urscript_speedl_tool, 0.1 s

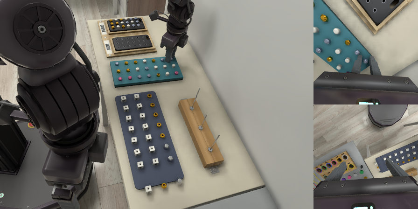R -77 435 171, 0 100 0, 9 0 100, 110. L 130 665 717, 0 100 0, 51 0 86, 21. Base. Camera 693, 10 80 59, 99 -12 0

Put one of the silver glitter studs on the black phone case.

speedl(in_tool([0.000, 0.000, 0.000, 0.00, 0.00, 0.00]), a=5) # right
rq_move(0) # right
speedl(in_tool([0.000, 0.000, 0.000, -0.02, -0.02, 0.01]), a=5) # left
rq_move(255) # left
set_base([0.000, 0.000, 0.00])
